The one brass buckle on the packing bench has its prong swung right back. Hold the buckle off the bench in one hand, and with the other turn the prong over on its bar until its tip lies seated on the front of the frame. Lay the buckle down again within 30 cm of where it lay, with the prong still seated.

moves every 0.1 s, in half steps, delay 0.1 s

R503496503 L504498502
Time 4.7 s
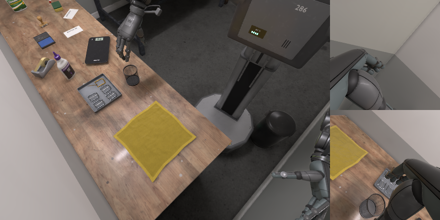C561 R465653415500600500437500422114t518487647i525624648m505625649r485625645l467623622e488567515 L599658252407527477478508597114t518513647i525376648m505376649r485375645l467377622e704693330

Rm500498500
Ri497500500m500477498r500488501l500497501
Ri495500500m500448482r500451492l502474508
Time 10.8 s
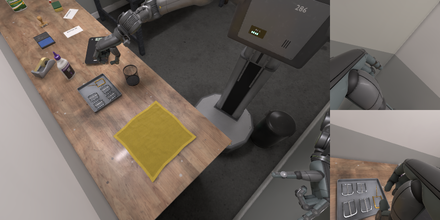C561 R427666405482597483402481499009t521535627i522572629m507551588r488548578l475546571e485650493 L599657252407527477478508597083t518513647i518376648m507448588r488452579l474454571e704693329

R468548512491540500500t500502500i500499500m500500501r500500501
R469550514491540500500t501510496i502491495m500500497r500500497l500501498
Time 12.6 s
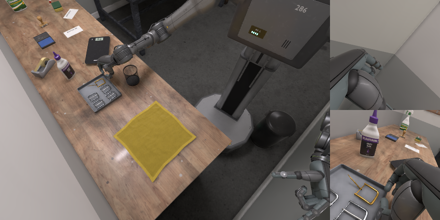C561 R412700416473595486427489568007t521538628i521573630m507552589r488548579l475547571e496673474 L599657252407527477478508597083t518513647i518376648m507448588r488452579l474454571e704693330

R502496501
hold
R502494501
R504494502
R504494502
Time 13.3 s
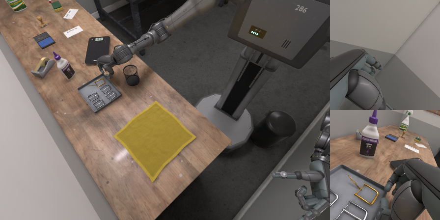C561 R412700416473595486428489568007t521538628i521573630m507552589r488548579l475547571e496673474 L599658252407527477478508597083t518513647i518376648m507448588r488452579l474454571e704693330

R495502496503504495500
R490510489503508488500
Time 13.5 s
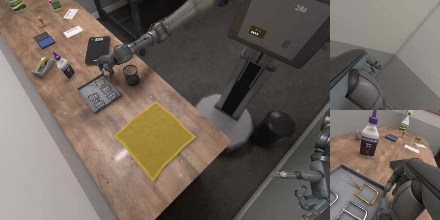C561 R412700416473595486428489568007t521538628i521573630m507552589r488548579l475547571e496673474 L599658252407527477478508597083t518513647i518376648m507448588r488452579l474454571e704693330

R480518476507514479500
R475526469511520472500
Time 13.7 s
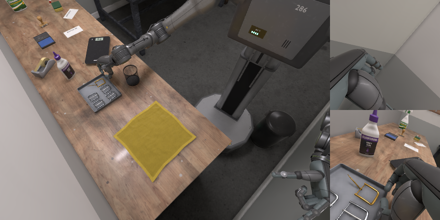C561 R411701415476596487429491570007t521538628i521573630m507552589r488548579l475547571e495672472 L599657252407527477478508597083t518513647i518376648m507448588r488452579l474454571e704693330

R471532462513522466500
R471534462513524466500
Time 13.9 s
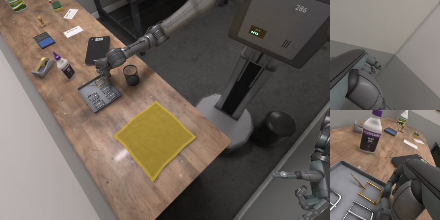C561 R409703413483598491432495573007t521538628i521573630m507552589r488548579l475547571e493671465 L599657252407527477478508597083t518513647i518376648m507448588r488452579l474454571e704693330

R476532467512520470500
R483528475510516478500
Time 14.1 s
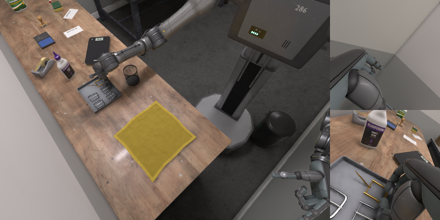C561 R407707410492600496437498577007t521538628i521573630m507552589r488548579l475547571e489668455 L599658251407527477478508597083t518513647i518376648m507448588r488452579l474454571e704693330

R491524485507510485500
R499522493
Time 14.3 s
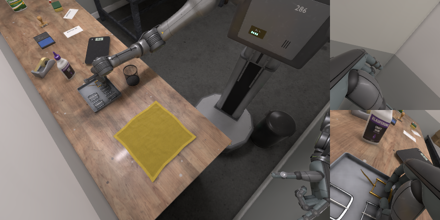C561 R406709408498600499440500580007t521538628i521573630m507552589r488548579l475547571e487665447 L599658251407527477478508597083t518513647i518376648m507448588r488452579l474454571e704693330

R501518498
R502514501
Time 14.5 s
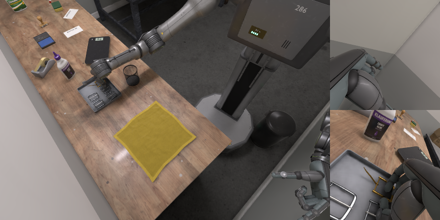C561 R406711408500600499441501581006t521538628i521573630m507552589r488548579l475547571e487664444 L599658252407527477478508597083t518513647i518376648m507448588r488452579l474454571e704693330

Rt500500501
hold
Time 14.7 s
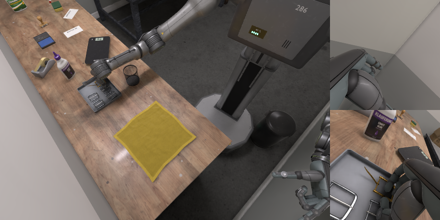C561 R406711407500600499441501581005t521539627i521573630m507552589r488548579l475547571e487664443 L599657252407527477478508597083t518513647i518376648m507448588r488452579l474454571e704693330

Rt500499502
hold
Rt501498503
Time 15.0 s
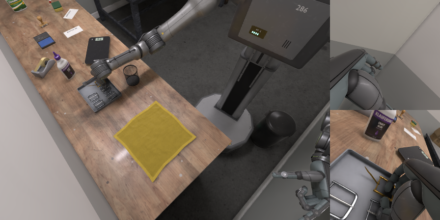C561 R406711407500600499441501581005t520540626i521573630m507552589r488548579l475547571e487664443 L599658251407527477478508597083t518513647i518376648m507448588r488452579l474454571e704693330

hold
Rt501499503i500498500
R499510506t501503502i501495500
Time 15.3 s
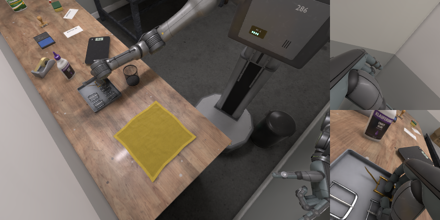C561 R406711407500600499441501581005t520540627i521573630m507552589r488548579l475547571e487664443 L599658251407527477478508597083t518513647i518376648m507448588r488452579l474454571e704693330

R498510508i501495500
R498508510t500502501i500494499
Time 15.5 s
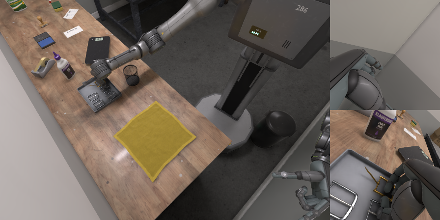C561 R405711407500600499441501581001t521542627i522570630m507551589r488548579l475547571e486664443 L599658251407527477478508597083t518513647i518376648m507448588r488452579l474454571e704693330

R497506512t500501502i500495500
R497506512t500501501i501495500
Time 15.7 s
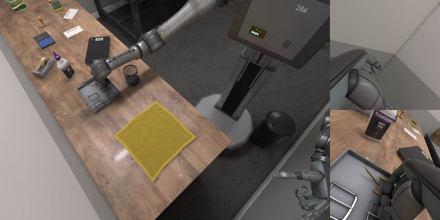C561 R405712408500600499441501581000t521544627i522567630m507551589r488548579l475547571e486664443 L599658251407527477478508597083t518513647i518376648m507448588r488452579l474454571e704693330

R497506512t500502501i501495500
Rt500498500i500499499
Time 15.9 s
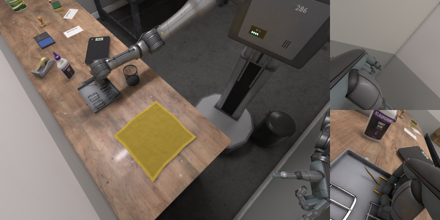C561 R405712408501600499441501581000t521545627i523564630m507551588r488548579l475547571e486664443 L599658251407527477478508597083t518513647i518376648m507448588r488452579l474454571e704693330

R501502507t500501499i500498498m500500499r500500499l500500499
R502500505t500502499i500497498m500500497r500500497l500500497
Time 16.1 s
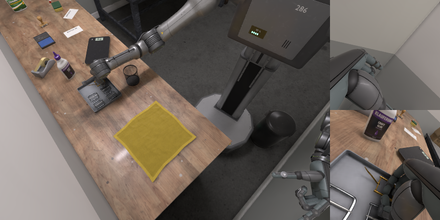C561 R404712409501600499441501581000t521544627i523563630m507551589r488548579l475547571e486664444 L599658251407527477478508597083t518513647i518376648m507448588r488452579l474454571e704693330

R503494503m500500496r500500496
R501486503501496503500m500500496l501500497
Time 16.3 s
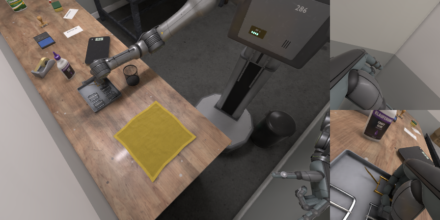C561 R404712409501600499441501581000t521545627i522563629m507551587r488548577l475547569e486664444 L599658251407527477478508597083t518513647i518376648m507448588r488452579l474454571e704693330

R501480503501490503500t500503500m500500496r500501497l500501497
R499478502499480502500t501504499i501497498m500500496r500501497
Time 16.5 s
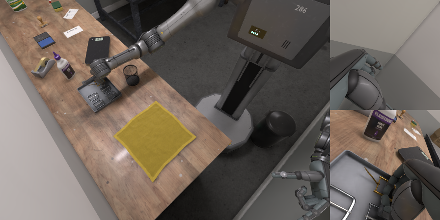C561 R404711409500600500441500580000t521545627i522562629m508552584r488548575l475547567e486664444 L599658251407527477478508597083t518513647i518376648m507448588r488452579l474454571e704693330

R497482501500470500500t501505498i501496498m500500497r500501497l500501498
R495488497500460500500t501506497i501495497m500500497r500501497l500501497
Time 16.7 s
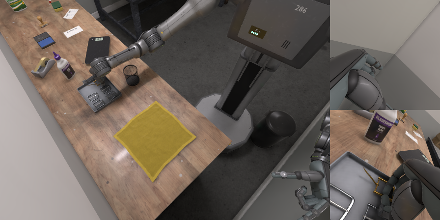C561 R404710409500600500436500577000t521545627i523563629m508552581r488548573l474548566e486664446 L599657252407527477478508597083t518513647i518376648m507448588r488452579l474454571e704693330

R493494497500454500500i501494497m500500497r500501497
R493496497500450500500t501507497i501493496m500500497r499501497l500501497
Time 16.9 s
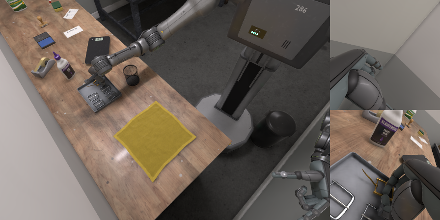C561 R403709409500600500428500570000t521545627i523563630m508552580r489549571l474548564e486665448 L599657252407527477478508597083t518513647i518376648m507448588r488452579l474454571e704693330

R492496498499448502500m500501497r499501497
R494498499499448502500
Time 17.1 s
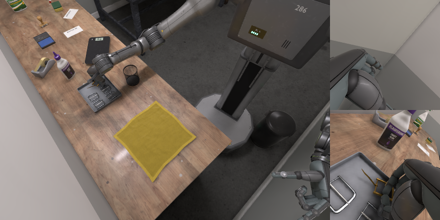C561 R402709409500600500419500559000t520545627i522563630m508552578r488550569l474549562e487665451 L599658252407527477478508597083t518513647i518376648m507448588r488452579l474454571e704693330

R493498497499448502500
R492496498497448501500m500501498r500501499l500501499
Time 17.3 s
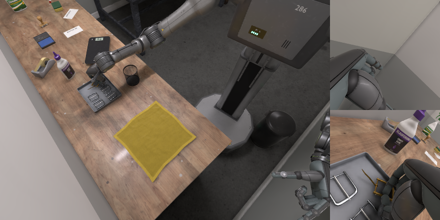C561 R402709408500600500412500547000t520545628i522563630m508553576r488550568l474549562e487666456 L599657252407527477478508597083t518513647i518376648m507448588r488452579l474454571e704693330

R493496497498448499500
R494498499498448499500
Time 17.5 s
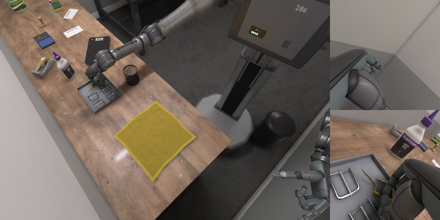C561 R401709408500600500406500534000t520545628i522563630m508553575r488550567l474550561e487666459 L599657252407527477478508597083t518513647i518376648m507448588r488452579l474454571e704693330

R493496497499448502500
R494496499499448502500
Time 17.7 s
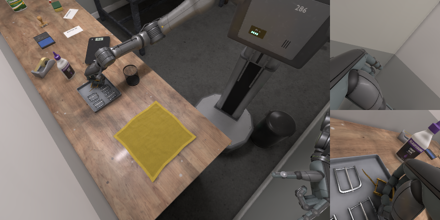C561 R400709408501600500402501520000t520545628i522563630m508554575r488551567l474550561e487665463 L599657252407527477478508597083t518513647i518376648m507448588r488452579l474454571e704693330

R493496497499448502500
R492496498499448502500
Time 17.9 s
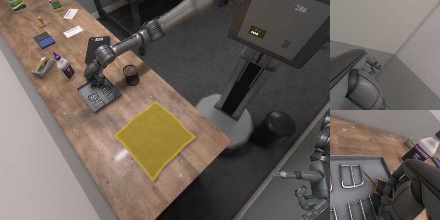C561 R399709408500600500400500506000t520545628i522563630m508554575r488551567l474550561e487665466 L599657252407527477478508597083t518513647i518376648m507448588r488452579l474454571e704693330

R492498498497448501500
R492496498497448501500
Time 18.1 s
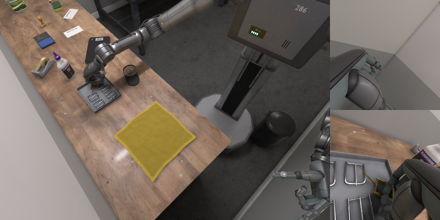C561 R399709407500600500400500492000t520545628i522563630m508554575r488551567l474550561e487664469 L599657252407527477478508597083t518513647i518376648m507448588r488452579l474454571e704693330

R493496497497448501500
R495496497500452500500
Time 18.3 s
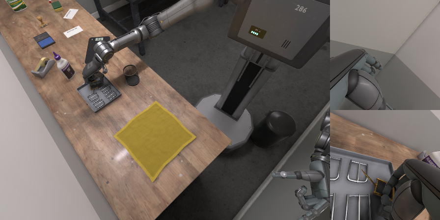C561 R398709407500600500403500477000t520545628i522563630m508554575r488551567l474550561e486662472 L599657252407527477478508597083t518513647i518376648m507448588r488452579l474454571e704693330

R494500499500456500500
R496506498499466502500
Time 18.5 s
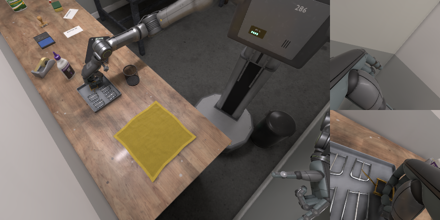C561 R397709407500600500407500464000t520545628i522563630m508554575r488551567l474550561e485661474 L599657252407527477478508597083t518513647i518376648m507448588r488452579l474454571e704693330

R498510499497476501500
R500512500
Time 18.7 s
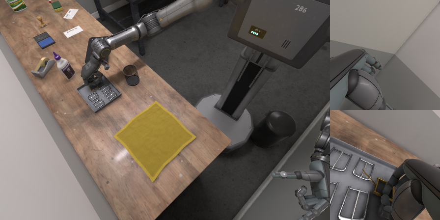C561 R397710407500600500410500456000t520545628i522563630m508554575r488551567l474550561e485660475 L599657252407527477478508597083t518513647i518376648m507448588r488452579l474454571e704693330

R502510501
R504506502500498500500
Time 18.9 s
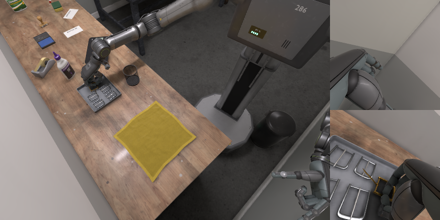C561 R396711407500600499412500452000t520545628i522562630m508554575r488551567l474550561e485659475 L599657252407527477478508597083t518513647i518376648m507448588r488452579l474454571e704693330

hold
hold
hold
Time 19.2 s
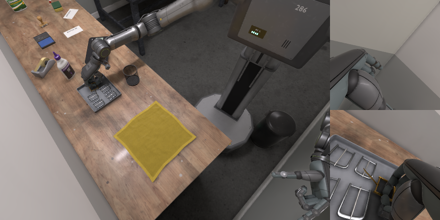C561 R396712407500600499412500452000t520545628i522563630m508554575r488551567l474550561e485660475 L599657252407527477478508597083t518513647i518376648m507448588r488452579l474454571e704693330

R502500501t501504498i501497498
R502496501t500500501i500499500
R504490502t500499500i500501500
R504482502
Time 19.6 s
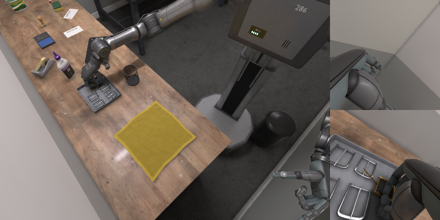C561 R396712407500600500412500452000t521545628i523563630m508554575r488551567l474550561e485660475 L599658252407527477478508597083t518513647i518376648m507448588r488452579l474454571e704693330

R504478502t500498500i500502500
R502476501t500496500i499506500m500500502r500498505l500500503
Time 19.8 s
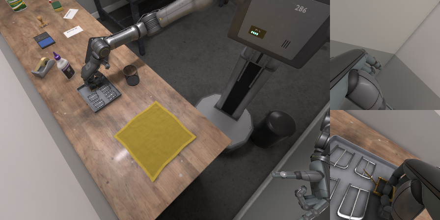C561 R396711407500600500412500452000t520544628i522563630m508554575r488551567l474550561e485659475 L599658252407527477478508597083t518513647i518376648m507448588r488452579l474454571e704693330

R503480499t500492500i499509500m500498509r500499504l501497506
R501486498498500499500t500490502i498511500m500498509r500497505l502496505
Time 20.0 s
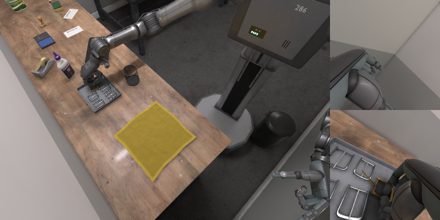C561 R396709407500600500412500452000t520542628i522567630m508553576r488549570l473550562e484659476 L599657252407527477478508597083t518513647i518376648m507448588r488452579l474454571e704693330

R496490498495498497500t500489500i499511500m500498506r500499506l501498505
R491490500490496493500t499489500i498511500m500499504
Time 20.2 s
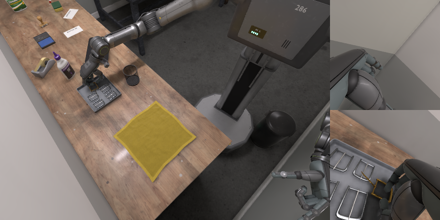C561 R396708407500600499412500452010t520535629i521574630m508551583r488548572l475547566e484658476 L599657252407527477478508597083t518513647i518376648m507448588r488452579l474454571e704693330

R488492501486494492500t499489501i499511500m500501505r500501504l500500503
R484490501483494490500t497489506i498511502r500500503
